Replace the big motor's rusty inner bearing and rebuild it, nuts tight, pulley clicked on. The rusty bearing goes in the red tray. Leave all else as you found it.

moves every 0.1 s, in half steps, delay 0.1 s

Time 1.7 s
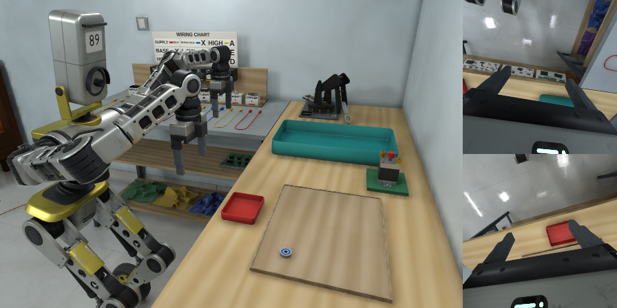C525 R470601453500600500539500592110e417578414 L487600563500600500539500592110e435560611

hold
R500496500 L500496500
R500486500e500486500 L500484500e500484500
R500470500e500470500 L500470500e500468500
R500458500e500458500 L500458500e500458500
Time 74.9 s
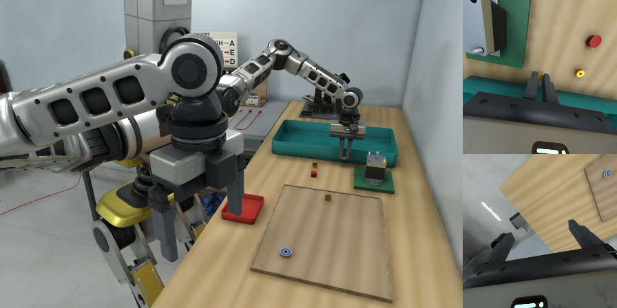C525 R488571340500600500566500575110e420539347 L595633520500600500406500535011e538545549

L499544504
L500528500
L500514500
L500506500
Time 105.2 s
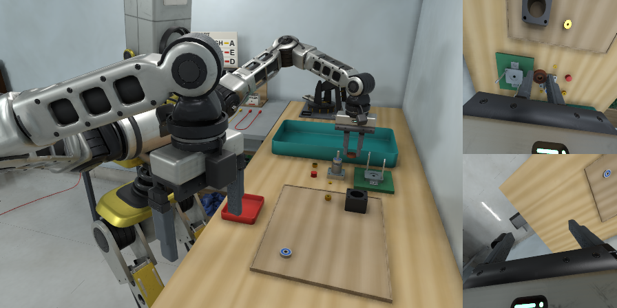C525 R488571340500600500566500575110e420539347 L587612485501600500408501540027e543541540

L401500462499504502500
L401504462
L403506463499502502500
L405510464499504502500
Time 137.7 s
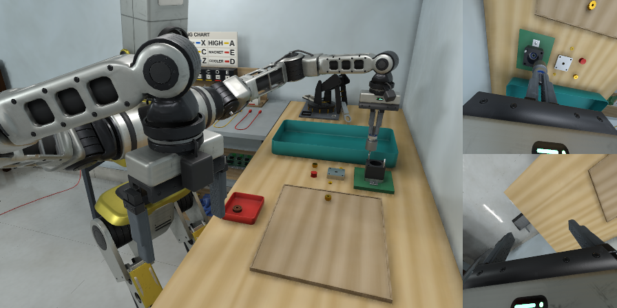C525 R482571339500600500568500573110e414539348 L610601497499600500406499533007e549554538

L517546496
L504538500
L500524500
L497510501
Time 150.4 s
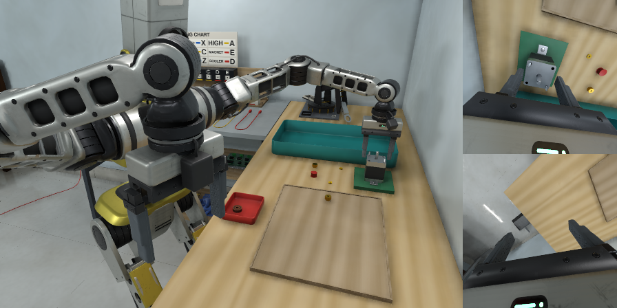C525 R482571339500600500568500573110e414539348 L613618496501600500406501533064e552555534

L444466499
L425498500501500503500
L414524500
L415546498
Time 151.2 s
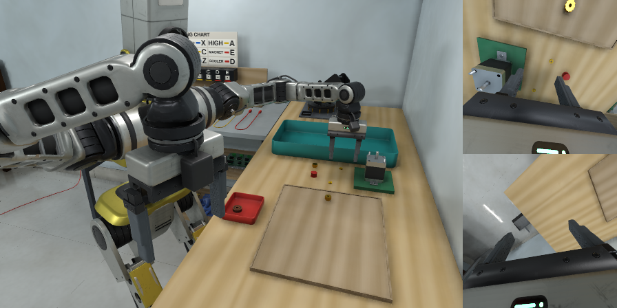C525 R482571339500600500568500573110e414539348 L585623495500600500406500533064e540578551

L474556500
L487542499
L494530500
L498516499
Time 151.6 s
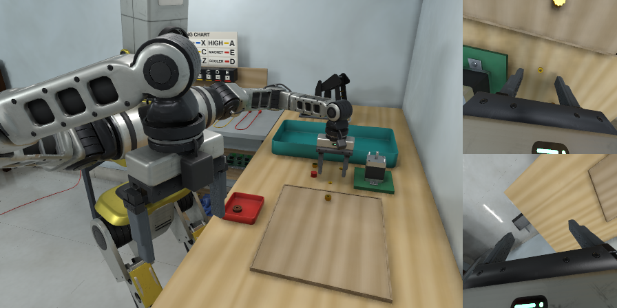C525 R482571339500600500568500573110e414539348 L578635495500600500406500533064e536584553

hold
hold
hold
hold
L501508503500498500460
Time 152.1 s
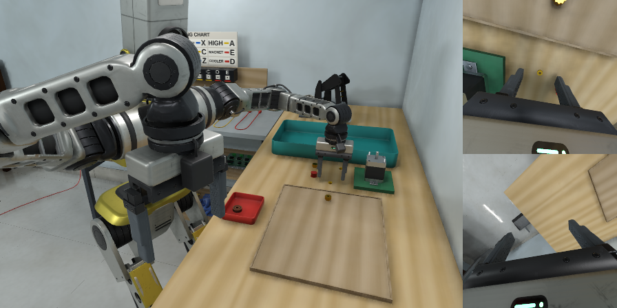C525 R482571339500600500568500573110e414539348 L578637495500600500406500533064e536585553

L501516503500498500460
L499522502500500500464
L500524500
L500516500
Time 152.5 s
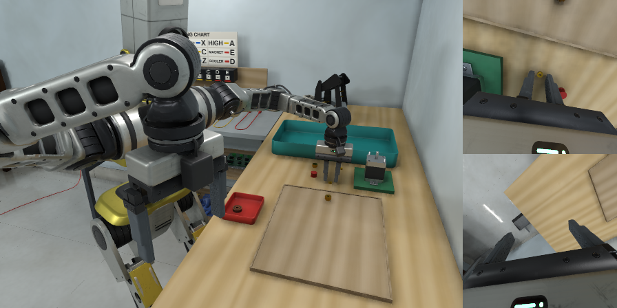C525 R482571339500600500568500573110e414539348 L578641495500600500405500533023e535585553

L500506500
hold
hold
hold
L500500500500500500477
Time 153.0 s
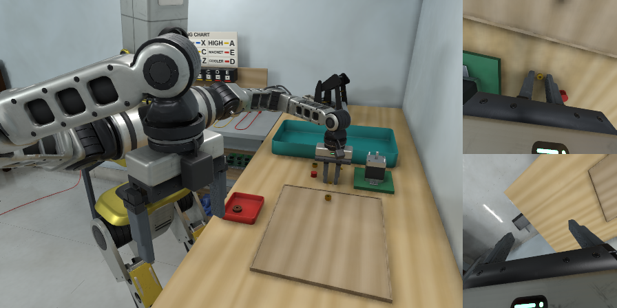C525 R482571339500600500568500573110e414539348 L578642495500600500405500533023e535585553

hold
hold
hold
L500496500
L500490500
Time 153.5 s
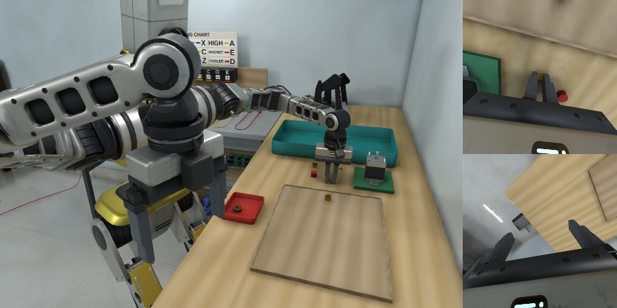C525 R482571339500600500568500573110e414539348 L578642495500600500405500533011e535585553

L503476499
L507462499
L516448498
L532438496
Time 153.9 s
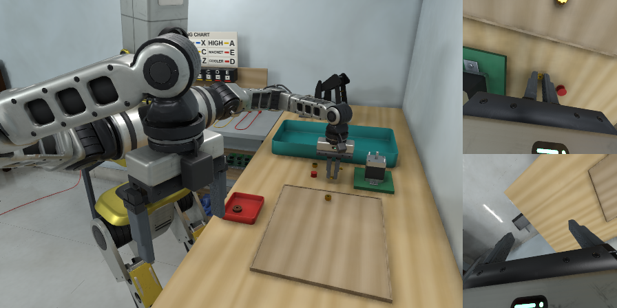C525 R482571339500600500568500573110e414539348 L580634495500600500405500533011e537584553

L551432492
L565434489
L576442487
L585450487e539400445
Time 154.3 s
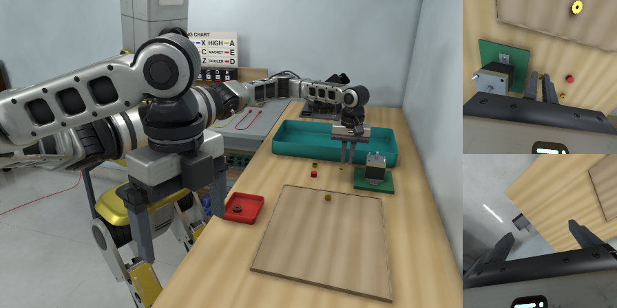C525 R482571339500600500568500573110e414539348 L591622493499600500405499533011e543572549

L588460486
L586470485
L579480486
L566496490
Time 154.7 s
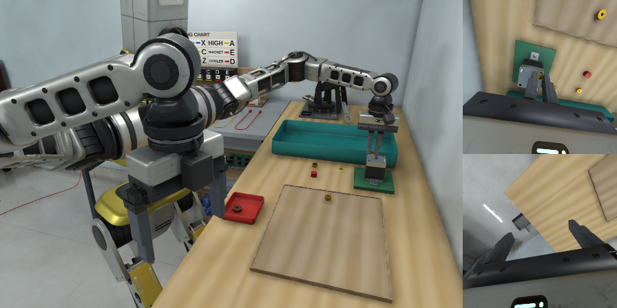C525 R482571339500600500568500573110e414539348 L609614490499600500405499532011e551553535

L545510494
L520520497
L504518500
L499510502498500499500
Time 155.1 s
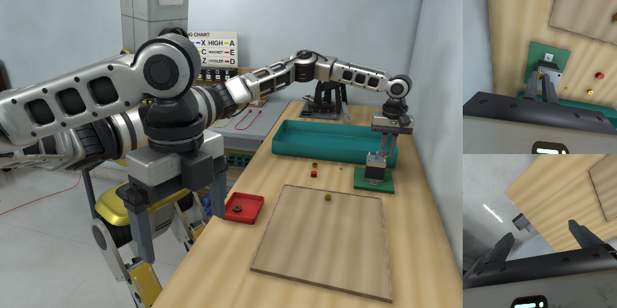C525 R482571339500600500568500573110e414539348 L617616489500600500405500533011e555550524

L499504502
hold
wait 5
L498502499
L498504499
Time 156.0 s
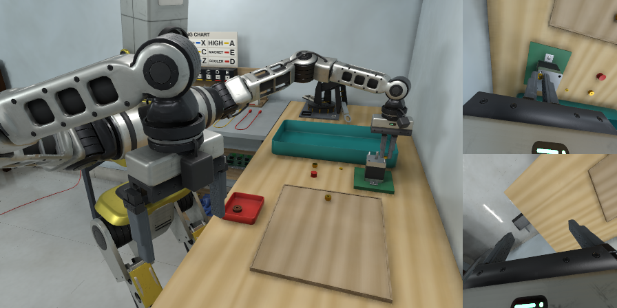C525 R482571339500600500568500573110e414539348 L617617489500600500405500533011e555551525

L500506500
L500508500
L500510500
L500512500
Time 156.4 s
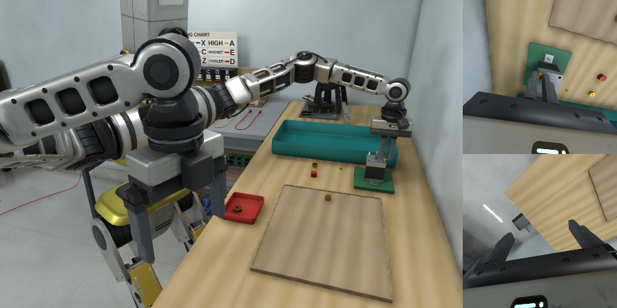C525 R482571339500600500568500573110e414539348 L617618489500600500405500533011e555551525

L500512500
L500510500
L499508502
hold
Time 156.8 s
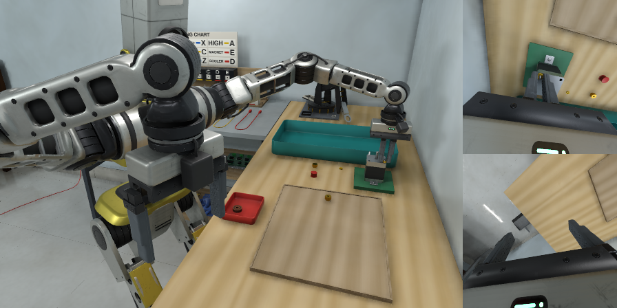C525 R482571339500600500568500573110e414539348 L617620489500600500405500533011e556552525

L500502500
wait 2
L500500500500500500514
L500500500500500500512
hold
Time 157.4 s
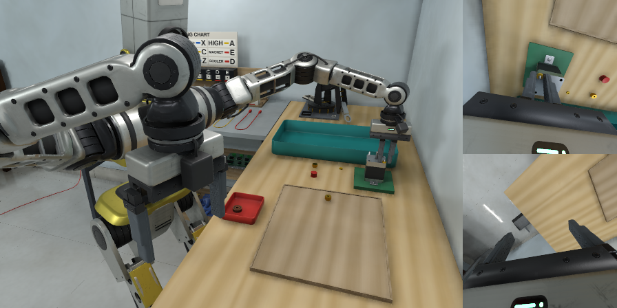C525 R482571339500600500568500573110e414539348 L617621489500600500405500533025e556552525

hold
L500494500
L500480500
L497460501
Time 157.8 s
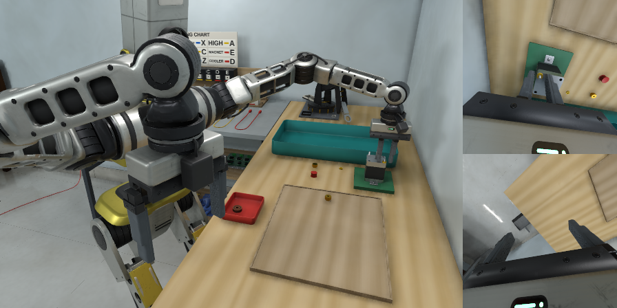C525 R482571339500600500568500573110e414539348 L617619489500600500405500533023e555552525

L495438507
L484438524
L470458544
L458492561502500501500
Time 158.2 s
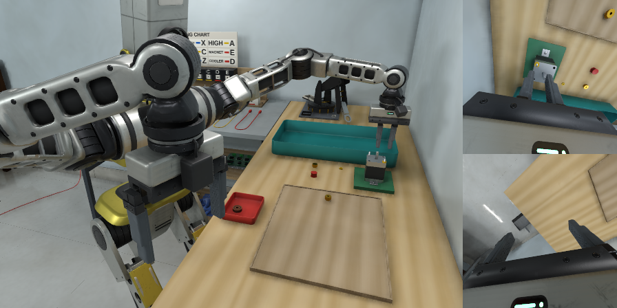C525 R482571339500600500568500573110e414539348 L614608493500600500405500533023e553549528

L449522572
L447546574
L448562570
L453572563e452642543
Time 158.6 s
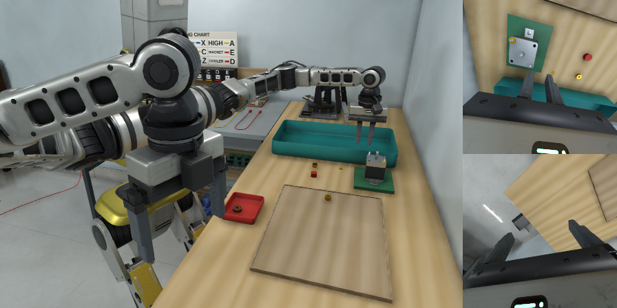C525 R482571339500600500568500573110e414539348 L604613508500600500406500533023e545563546

L458576556
L465574551
L476568533
L487556521
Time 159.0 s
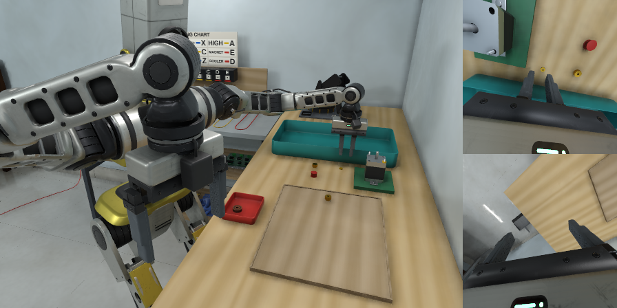C525 R482571339500600500568500573110e414539348 L595629519500600500405500533023e535590552

L494538509
L497524501
hold
L500504500
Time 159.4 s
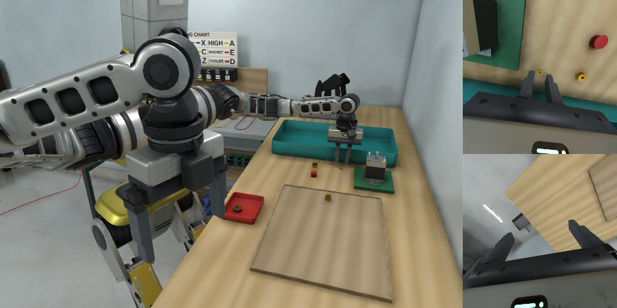C525 R482571339500600500568500573110e414539348 L594637520500600500406500533023e531595553

L502500501
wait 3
L500508500
L502516501
L501524503
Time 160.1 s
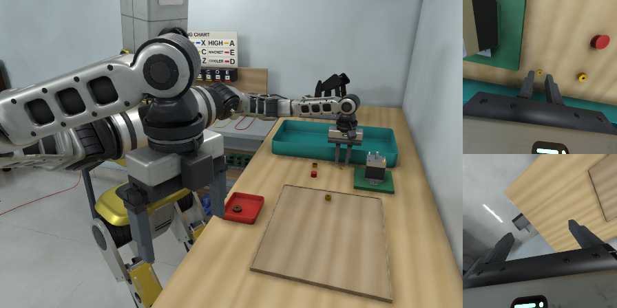C525 R482571339500600500568500573110e414539348 L594638520500600500405500533023e531595553

L500524500
L500516500
L500506500
hold
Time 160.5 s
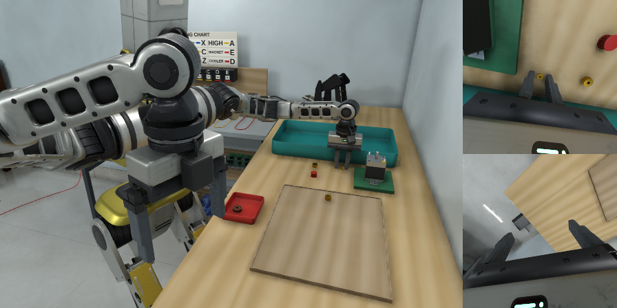C525 R482571339500600500568500573110e414539348 L595642521500600500405500533023e531596553

hold
hold
L500500500500500500477
hold
hold
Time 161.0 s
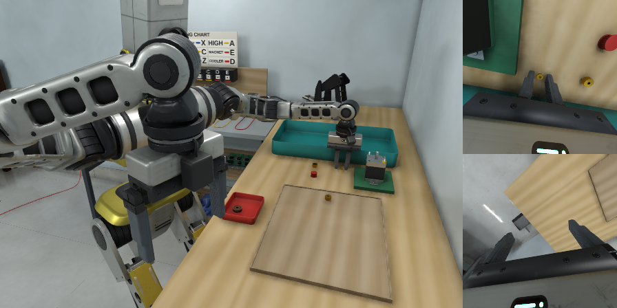C525 R482571339500600500568500573110e414539348 L594642521500600500405500533015e531596553

hold
L500496500
L500490500
L501476498
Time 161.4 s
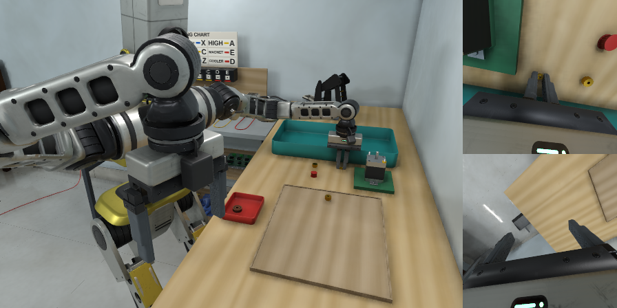C525 R482571339500600500568500573110e414539348 L594642521500600500405500533011e531596553

L501460498
L507442494
L512428486
L523420475e536440491
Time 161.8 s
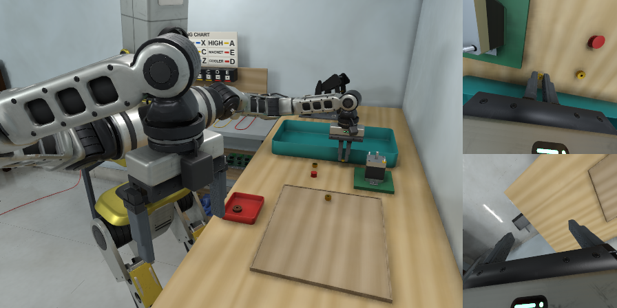C525 R482571339500600500568500573110e414539348 L596629519500600500405500533011e534591552

L532420463e542418487
L540430454e545392479
L547446448e542372470
L546468450e538380455
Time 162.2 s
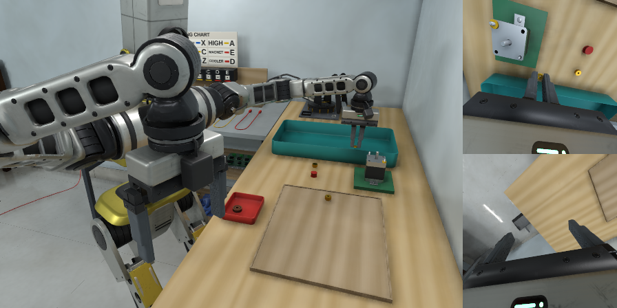C525 R482571339500600500568500573110e414539348 L603616511500600501405499533011e541576550

L539492455e527416453
L529510471e519456464
L514522486e509488484
L504520495e501502498
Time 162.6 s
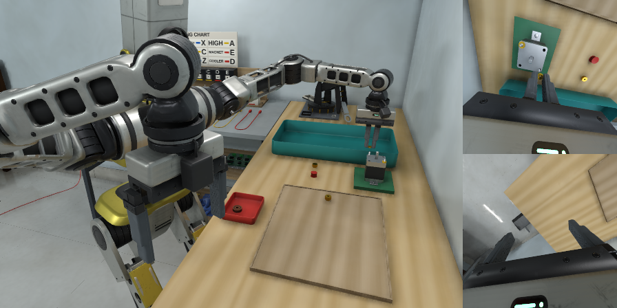C525 R482571339500600500568500573110e414539348 L610614503500600501405499533011e548556540

L500512500e499504502
Le499504502
hold
hold
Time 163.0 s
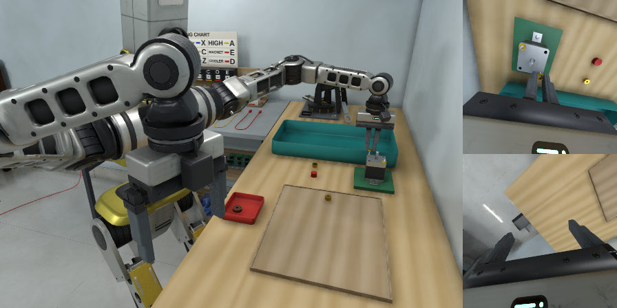C525 R482571339500600500568500573110e414539348 L610616503500600500405500533011e548557540

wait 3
L500502500
hold
L500504500
L500506500
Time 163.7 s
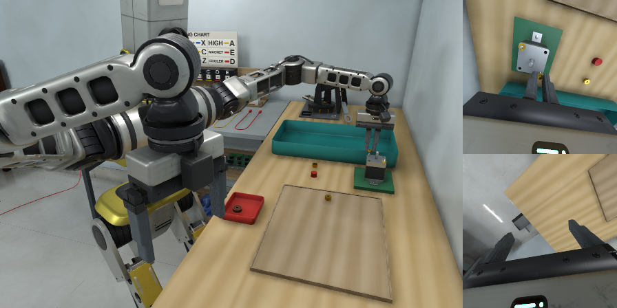C525 R482571339500600500568500573110e414539348 L610617503500600500405500533011e548557540

L500508500
L500510500
L500512500
L500512500
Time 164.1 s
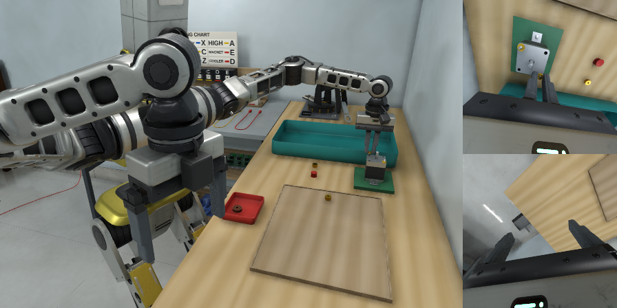C525 R482571339500600500568500573110e414539348 L610619503500600500405500533011e549557540

L500510500
L500506500
L500504500
hold
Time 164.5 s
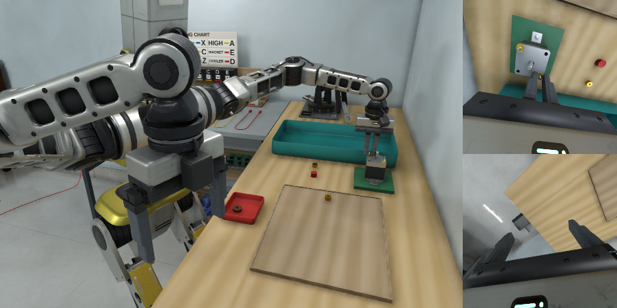C525 R482571339500600500568500573110e414539348 L610621503500600500405500533011e549558540

hold
L500500500498500499515
hold
hold
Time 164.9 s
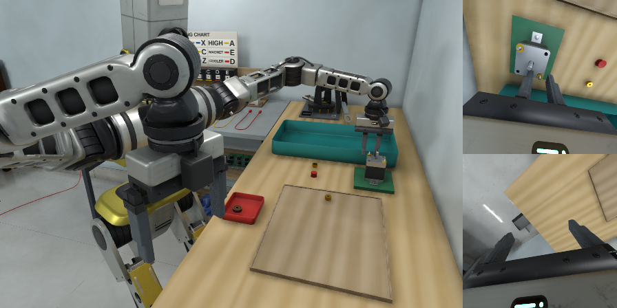C525 R482571339500600500568500573110e414539348 L610621503500600500405500533026e548558540

hold
hold
L500488500
L500472500500496500500
L499456497500494500500
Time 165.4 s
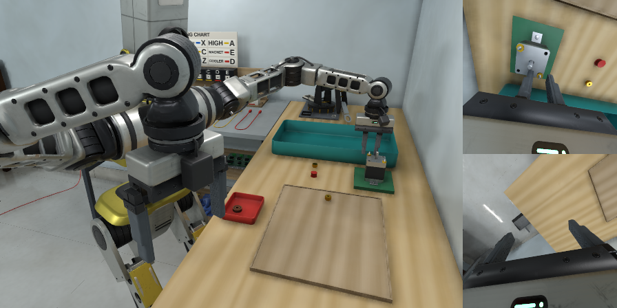C525 R482571339500600500568500573110e414539348 L610619503500600500405500532026e548558540

L495448496502494501500
L478460480500492500500
L458480464500492500500
L440504450500492500500
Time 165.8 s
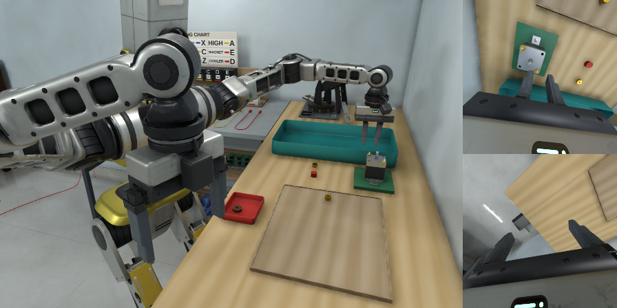C525 R482571339500600500568500573110e414539348 L607610500501600500404501527026e548556541

L429520439500492500500
L425530435500494500500
L425534435499494502500
L426540436499492502500
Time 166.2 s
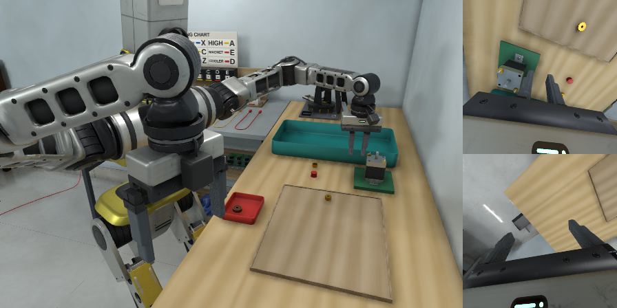C525 R482571339500600500568500573110e414539348 L592614487501600500402501522026e546559543

L428544437499492502500
L431546440499492502500
L436546444498492499500
L446544452498494499500
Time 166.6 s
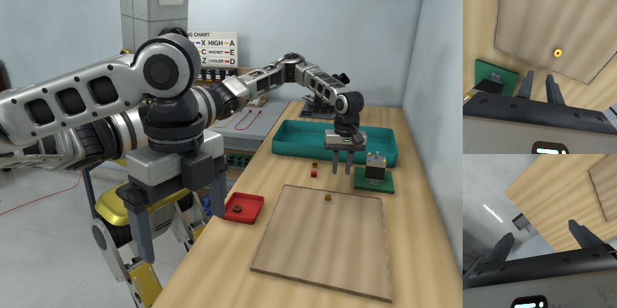C525 R482571339500600500568500573110e414539348 L575625472501600500401501515026e549553537

L457538461499494502500
L472530474499494502500
L484524485
L494514493
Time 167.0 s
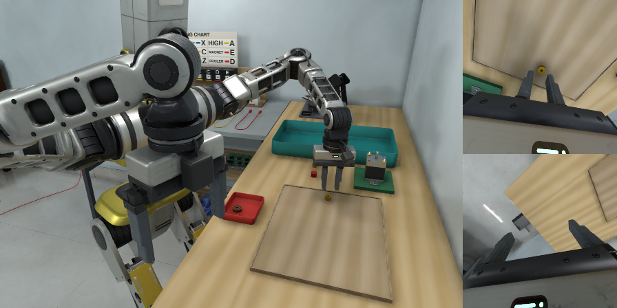C525 R482571339500600500568500573110e414539348 L569631467500600501401500512026e552550532

hold
hold
L500500500
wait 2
L502514501500516500500
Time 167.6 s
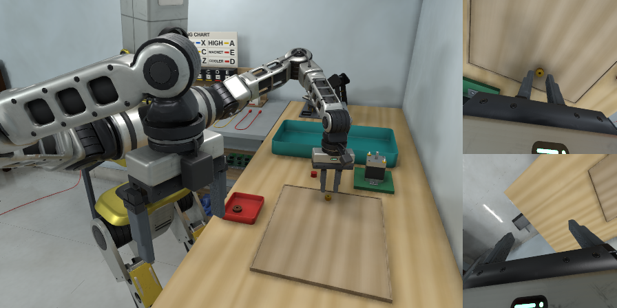C525 R482571339500600500568500573110e414539348 L568633466500600500401500512026e552550531

L501526503500530500500e505514498
L501532503500534500500
L499528502500530500500
L500518500500518500500
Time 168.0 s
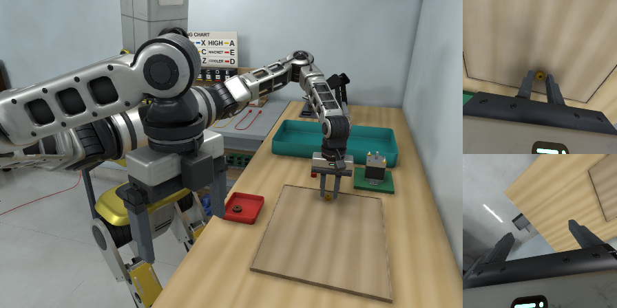C525 R482571339500600500568500573110e414539348 L569638466500600500405500531026e553552530

L500508500
hold
hold
hold
L500500500500500500474
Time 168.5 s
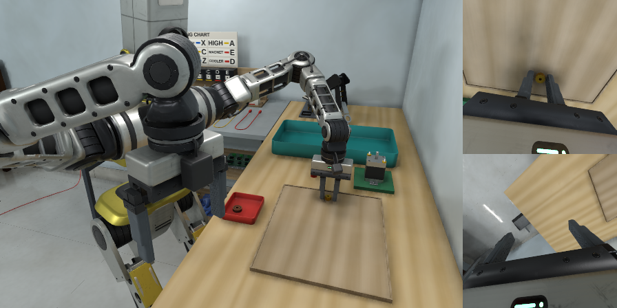C525 R482571339500600500568500573110e414539348 L568640466500600500407500536026e554552529

hold
hold
hold
L500496500500498500500
L501488503500492500500
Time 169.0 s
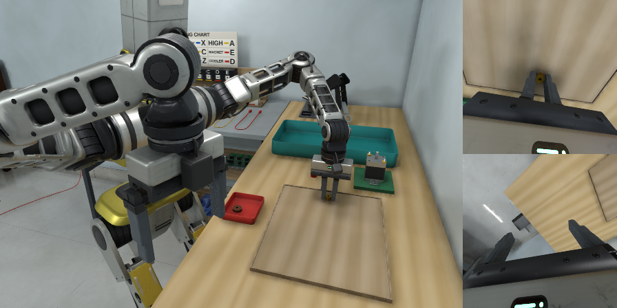C525 R482571339500600500568500573110e414539348 L569639466500600500407500536018e554552529

L506478507500484500500
L516466515500480500500
L529456525500476500500
L542450536500476500500
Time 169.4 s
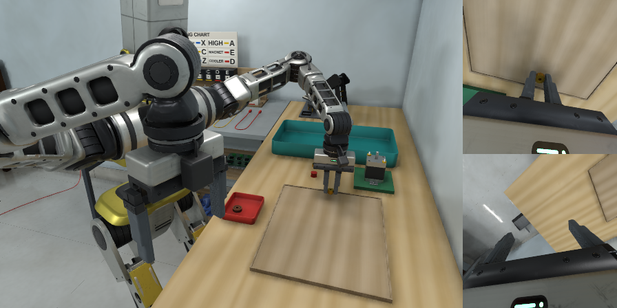C525 R482571339500600500568500573110e414539348 L571634469500600500403500524018e552552532

L555448546502476501500
L561448552502476501500
L565448558502476501500
L569452560500476500500
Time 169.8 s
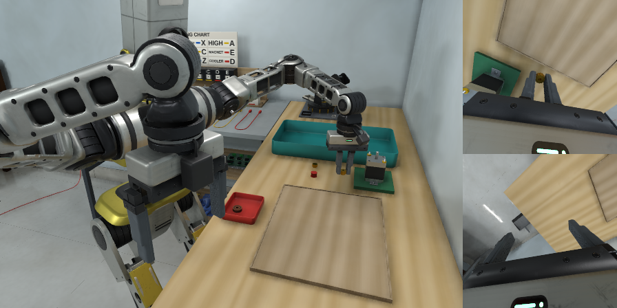C525 R482571339500600500568500573110e414539348 L585621481500600500400500504018e547557542

L571456561501476498500
L572460563503476499500
L572468561503478499500e506492491
L569476558503478499500
